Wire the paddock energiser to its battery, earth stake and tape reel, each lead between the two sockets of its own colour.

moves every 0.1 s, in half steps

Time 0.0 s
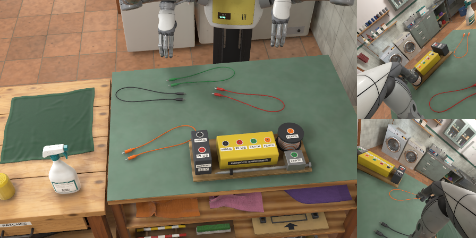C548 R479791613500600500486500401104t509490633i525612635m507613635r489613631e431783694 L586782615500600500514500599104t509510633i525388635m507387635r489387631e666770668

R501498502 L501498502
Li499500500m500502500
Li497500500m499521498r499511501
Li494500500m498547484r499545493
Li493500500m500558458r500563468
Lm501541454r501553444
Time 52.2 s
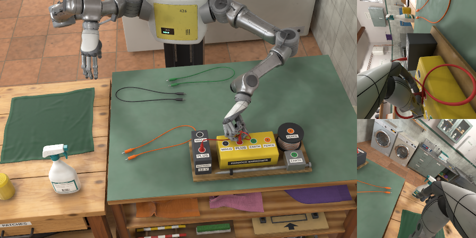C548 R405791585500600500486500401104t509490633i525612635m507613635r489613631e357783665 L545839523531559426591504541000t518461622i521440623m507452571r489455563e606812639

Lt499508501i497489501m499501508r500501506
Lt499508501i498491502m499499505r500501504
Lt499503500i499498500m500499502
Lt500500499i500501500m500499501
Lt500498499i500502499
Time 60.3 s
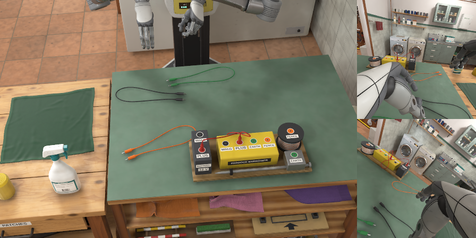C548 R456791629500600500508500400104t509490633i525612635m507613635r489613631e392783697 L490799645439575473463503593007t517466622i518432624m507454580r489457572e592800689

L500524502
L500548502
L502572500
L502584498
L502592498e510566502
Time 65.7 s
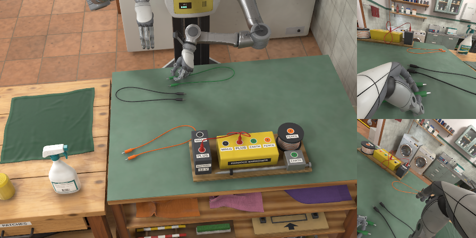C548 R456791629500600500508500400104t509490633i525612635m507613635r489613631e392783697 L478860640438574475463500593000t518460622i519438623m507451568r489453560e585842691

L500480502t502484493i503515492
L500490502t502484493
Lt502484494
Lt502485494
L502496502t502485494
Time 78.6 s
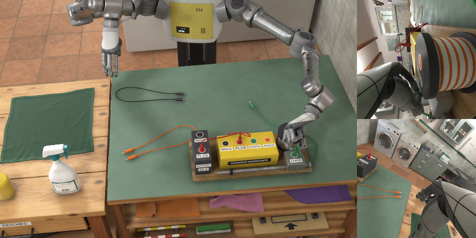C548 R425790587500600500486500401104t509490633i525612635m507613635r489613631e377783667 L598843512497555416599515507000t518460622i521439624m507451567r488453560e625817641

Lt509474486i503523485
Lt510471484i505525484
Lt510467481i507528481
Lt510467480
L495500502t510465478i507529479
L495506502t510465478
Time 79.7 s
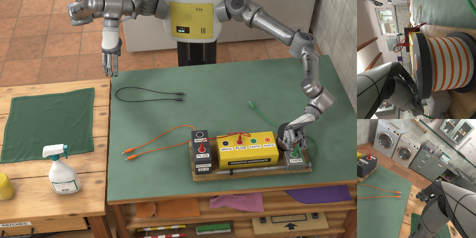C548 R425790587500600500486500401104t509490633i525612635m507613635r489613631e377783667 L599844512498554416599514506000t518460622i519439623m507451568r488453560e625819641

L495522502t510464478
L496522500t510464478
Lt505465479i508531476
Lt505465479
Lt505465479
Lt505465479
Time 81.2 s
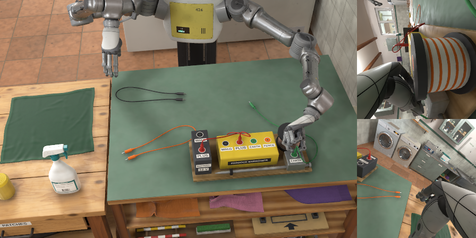C548 R425790587500600500486500401104t509490633i525612635m507613635r489613631e377783667 L598845512498555416599514506000t518460622i519439623m507451568r488453560e625819641

Lt502483492i503516491
Lt500500499i500501500
Lt500501500i499499500
hold
Lt500500499i499499500
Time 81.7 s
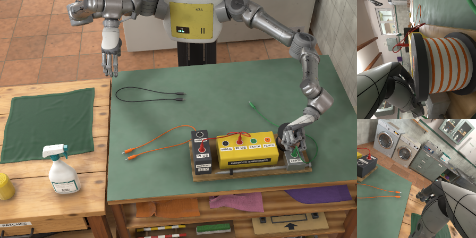C548 R425790587500600500486500401104t509490633i525612635m507613635r489613631e377783667 L598845512497555416599515506002t517462623i519437623m507451568r488453560e625819641

Lt500501500i499499500
Lt499505500i499495500m500500501r500501501
Lt499507500i499492500m500501506r500502505
Lt499505500r501501506
L498498504t500502500i500497500m500500506r501501506
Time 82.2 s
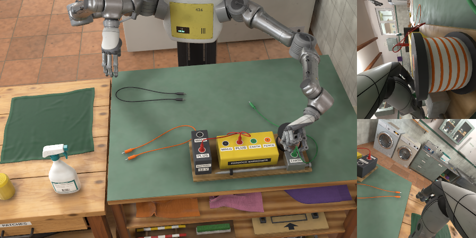C548 R425790587500600500486500401104t509490633i525612635m507613635r489613631e377783667 L598845511497555416599515506011t517469622i518429624m507452573r489455565e625819641

Lm500500506r500501506
Li500501500m500501506r500501505
hold
hold
L497478527
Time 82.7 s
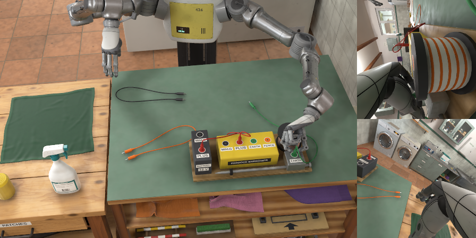C548 R425790587500600500486500401104t509490633i525612635m507613635r489613631e377783667 L598845512497555416599515506010t517468622i518430624m507453580r489456571e625819641

L498456551
L497430564506500501500e543448542
L492414560514498504500e528436532
L488402547524498506500e505428509
L487402536534496508500t500498500i500502500e485436494
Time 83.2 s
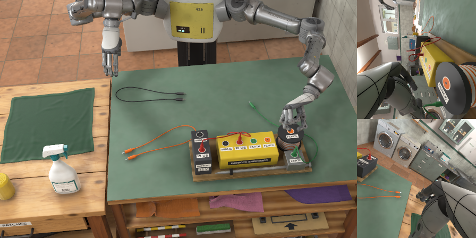C548 R425790587500600500486500401104t509490633i525612635m507613635r489613631e377783667 L597826525497564423598516510010t517468622i518430624m507453580r489456571e634806651

L486404529538496508500t500496499i500503499e470442478
L486412527540496508500t501490497i502510496m500500498r500500498e460446467
L485420530538496508500t500499500i500501500m499500500r500500501
L482428536538496508500t500502501
L479440543538496508500
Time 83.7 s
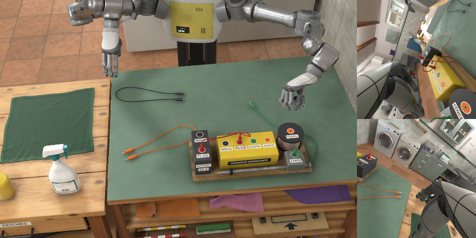C548 R425790587500600500486500401104t509490633i525612635m507613635r489613631e377783667 L593807534494586449596518520005t517465622i518433623m506453580r489456571e627792646

L476450546538494508500
L476460551538494508500t500501500
L475468554538496508500
L474478556538496508500
L473484558538496508500
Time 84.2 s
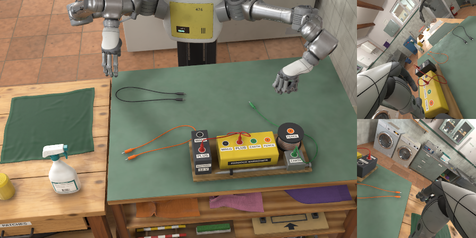C548 R425790587500600500486500401104t509490633i525612635m507613635r489613631e377783667 L587799549489597480594517530007t517466622i518432623m506453580r489456572e622785644

L472492560540496508500
L472498560540496508500e494490499
L472506560538496508500e499494502
L472512560538496508500e503502503
L475524559540496508500e507510505
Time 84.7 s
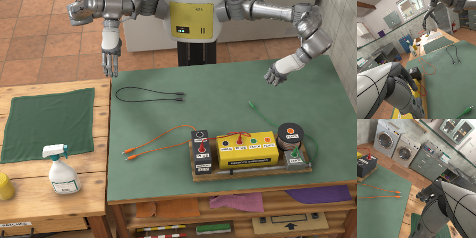C548 R425791587500600500486500401104t509490633i525612635m507613635r489613631e377783667 L579801565483598513592511538007t517466622i518432623m506453580r489456572e624783646

L476534555539496510500
L479550550537496509500
L479564543538496508500
L484580532538494508500
L488592523538494508500
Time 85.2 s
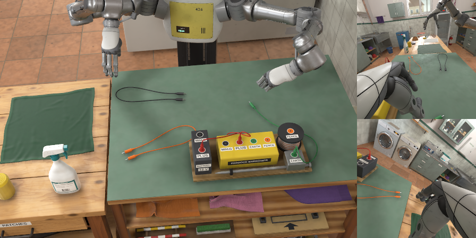C548 R425790587500600500486500401104t509490633i525612635m507613635r489613631e377783667 L574816577475586544589503545007t517466622i518432623m506453580r489456572e628789647

L493602517530496506500e500546485
L496604515522498505500e502544490
L496598515e506538496
L494586513504500502500
L496572509
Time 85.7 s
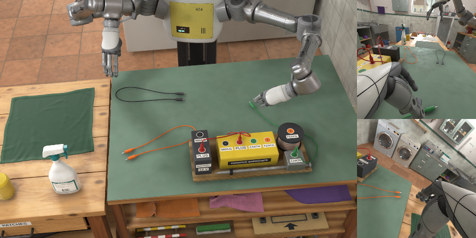C548 R425790587500600500486500401104t509490633i525612635m507613635r489613631e377783667 L573841580472578555589500546007t517466622i518432623m506453580r489456572e630799647

L498558506
L498532504
L498510504
hold
hold
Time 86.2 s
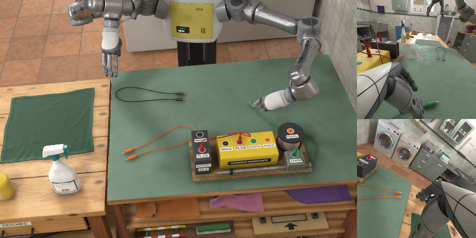C548 R425790587500600500486500401104t509490633i525612635m507613635r489613631e377783667 L573847581472579555589500546007t517466622i518432623m506453580r489456572e630803647

hold
hold
L500498500
hold
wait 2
L489514521t500502500i500497500
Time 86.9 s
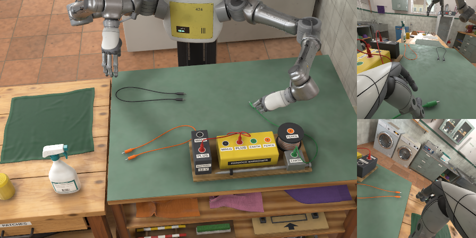C548 R425791587500600500486500401104t509490633i525612635m507613635r489613631e377783667 L573847580472579555589500546007t517466622i518432623m506453580r489456572e630803647

L477532543
L473542554
L475544548t500501500
L481546533e509508510
L490544518
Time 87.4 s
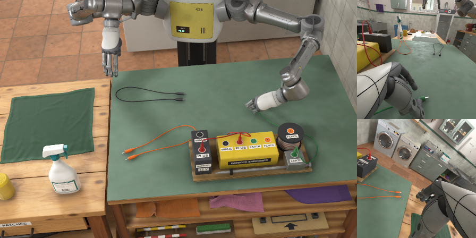C548 R425790587500600500486500401104t509490633i525612635m507613635r489613631e377783667 L567859591472579555589499546011t517468622i518430624m506453580r489456572e635804652

L497534507
L498524504
L498512504
hold
hold
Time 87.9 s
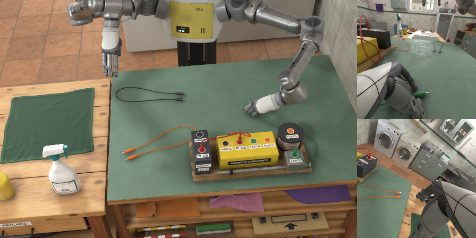C548 R425790587500600500486500401104t509490633i525612635m507613635r489613631e377783667 L567864591472579555589500546011t517468622i518430624m506453580r489456572e636806652

Lt500499500i500501500
L499498502t501496500i500505500
hold
Lt501496500i500505500
Lt501496500i501505500
Lt501496500i501505500
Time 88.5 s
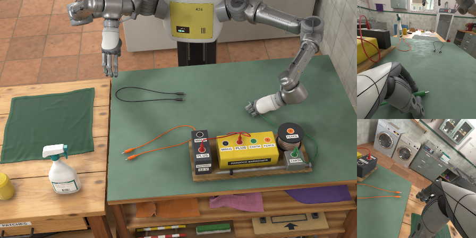C548 R425791587500600500486500401104t509490633i525612635m507613635r489613631e377783667 L567864591472579555589500546002t517463622i519436624m506454579r489456572e636806652

Lt500496500i500505500
Li500503498r500500499
Lt501490497i502511495m500499498r500500497
Lt502483493i504517490m501500496
Lt502481492i504519490r500500497
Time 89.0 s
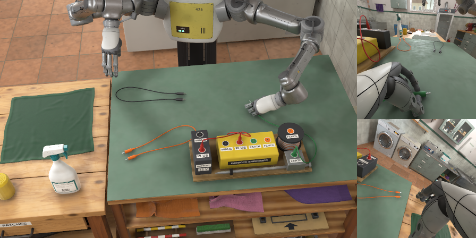C548 R425791587500600500486500401104t509490633i525612635m507613635r489613631e377783667 L567864591472579555589500546000t518461622i524439624m506453577r489456569e636806652

Lt502481492m500500497r500500497
Lt502481491i496516491m500500497r500500497
Lt502481492i504518490m500500497r500500497
Lt502481492m500500497r500499497
Lt502481492m500500497r500499497
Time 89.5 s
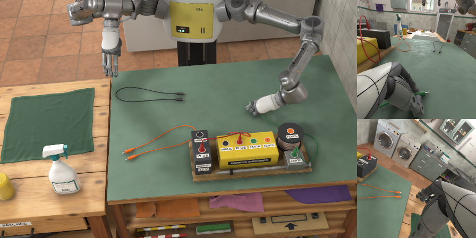C548 R425790587500600500486500401104t509490633i525612635m507613635r489613631e377783667 L567863591472579555589500546000t518461622i519439623m507453572r489455564e636806652

Lt502481492m500500497r500499497
L499496502t502481492m500499497r500499497
L499484502t502481492
L500466500t502481492m500499498r500499498
L499444497497500501500t502481492m500499499
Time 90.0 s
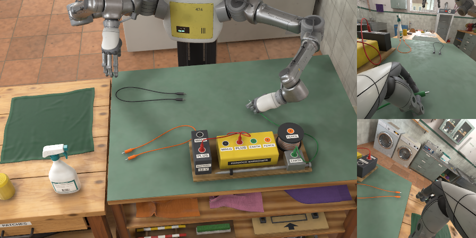C548 R425791587500600500486500401104t509490633i525612635m507613635r489613631e377783667 L567859591472579555589500546000t518461622i519439623m507452568r489454560e636805652

L496430494494502499500t502481492
L496420489483504495500t502481492
L496416485471506492500t502481492e496456505
L494420482465506490500t502481492
L493426482463508489500t502481492
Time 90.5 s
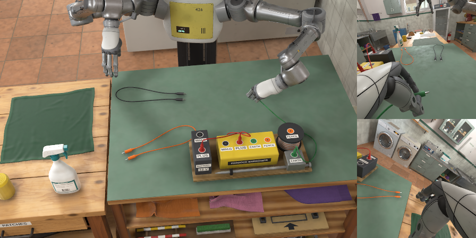C548 R425790587500600500486500401104t509490633i525612635m507613635r489613631e377783667 L567840586479590538591504542000t518461622i519439623m507452568r489454560e636796655

L493434480463508491500t502481492
L492442477463508491500t502481492
L494450473463508489500t502481491
L492454468462508488500t502481491
L491462466463508491500t502481492
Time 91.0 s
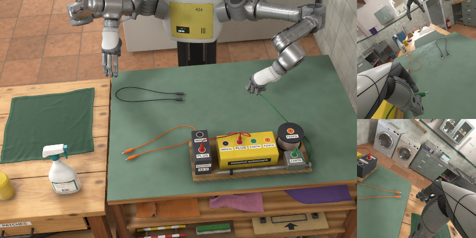C548 R425791587500600500486500401104t509490633i525612635m507613635r489613631e377783667 L565827577490599507594507533000t518461622i519439623m507452568r489454560e635791656

L492468464463508491500t502481492
L492474462463508491500t502481492
L491478459461506490500t502481492
L490484457461506490500t502481492e491494490
L491486455462508488500t502481492
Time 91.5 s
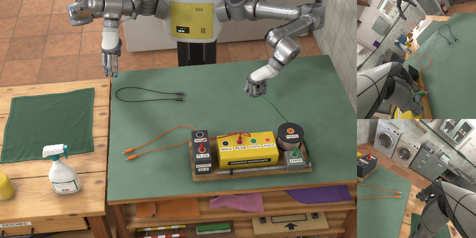C548 R425790587500600500486500401104t509490633i525612635m507613635r489613631e377783667 L564822565498597475597508524000t518461622i519439623m507452568r489454560e634789655

L491490455462508488500t502481491
L492496453463508491500t502481491
L493498451463508491500t502481492
L493498449461508490500t502481492
L491500446461506490500t502481492
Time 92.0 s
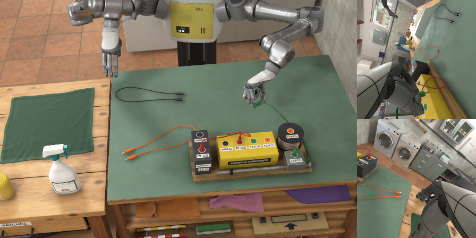C548 R425791587500600500486500401104t509490633i525612635m507613635r489613631e377783667 L562820551503585448599506515000t518461622i519439623m507452568r489454560e633791652

L490502441461506490500t502481492
L491504435461508490500t502481492
L490508431463508489500t502481492e476524466
L491514424471506492500t502481492e466524457
L490522426482502497500t502481492
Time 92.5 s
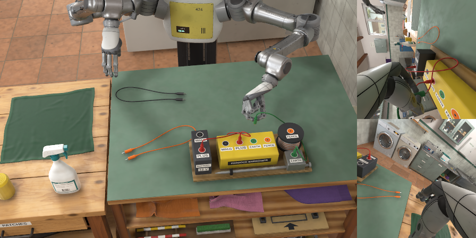C548 R425790587500600500486500401104t509490633i525612635m507613635r489613631e377783667 L560822531505564423600501507000t518461622i519439623m507452568r489454560e628797645

L493536445490500498500t502481492
L496546470t502481492
L498544488t502481492
L501532498t502481492
L499518502t502481492
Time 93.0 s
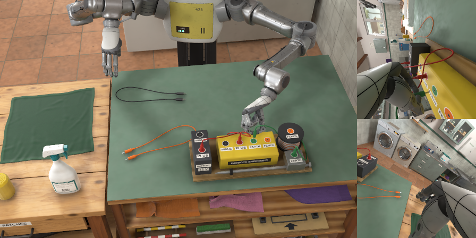C548 R425790587500600500486500401104t509490633i525612635m507613635r489613631e377783667 L559832524506562422600500508000t518461622i519439623m507452568r489454560e624803640

Lt502481492
Lt502481492
Lt502481492
Lt502481492
L501500503t502481491
L501502503t502481491
L500506504t502481492
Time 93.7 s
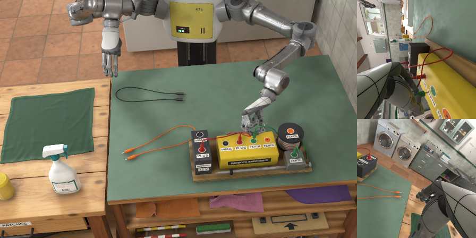C548 R425791587500600500486500401104t509490633i525612635m507613635r489613631e377783667 L559833524506562421600500508000t518461622i519439623m507452568r489454560e624804640

L498508504498500499500t502481492
L498508504t502481492
L498506504t502481492
L499506502t502481492
L499506502t502481492
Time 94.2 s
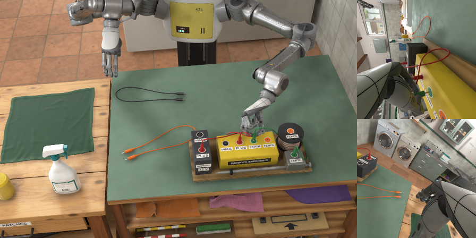C548 R425791587500600500486500401104t509490633i525612635m507613635r489613631e377783667 L559835524506561421600500508000t518461622i519439623m507452568r489454560e624805641

L498506504496500498500t502481492
L499506506494500498500t502481492
L500504504t502481492
L498504504498500499500t502481492
Lt502481492
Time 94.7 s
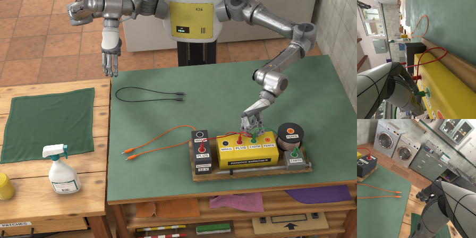C548 R425790587500600500486500401104t509490633i525612635m507613635r489613631e377783667 L559836524507559419600499508000t518461622i519439623m507452568r489454560e625806641

Lt502481492
Lt502479490i504520488
L501504503t504469483i507528480r500500501
L501510503t505465480i508531476
L502514501t505465480
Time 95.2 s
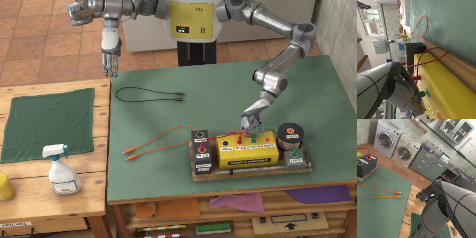C548 R425790587500600500486500401104t509490633i525612635m507613635r489613631e377783667 L559836525507558419600499508000t518460622i519439623m507452568r489454561e625806641

L500516500t505465480
L499516502t505465480r500500499
L499518502t505465480
L499522502t505465479
L500526500t505465479
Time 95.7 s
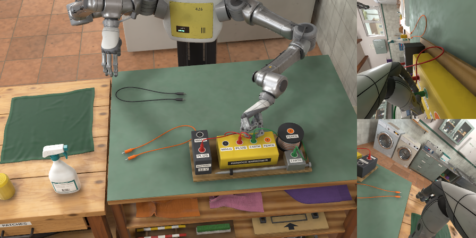C548 R425790587500600500486500401104t509490633i525612635m507613635r489613631e377783667 L559838525507558419600499508000t518460622i519439623m507452568r489454560e625807641

Lt505465479
Lt505465479
L499516502t505465479
Lt505465479
Lt505465479
Lt505465479
Lt505465479
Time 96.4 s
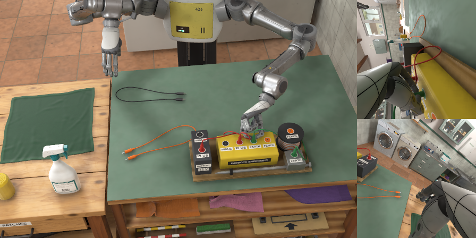C548 R425790587500600500486500401104t509490633i525612635m507613635r489613631e377783667 L559839525507558419600499508000t518460622i519439623m507452568r489454560e625808641

L499508502t505465479
L499498502t505465479
L499494502t505465479e496490498
Lt505465479i508532475
Lt505466480i508531476
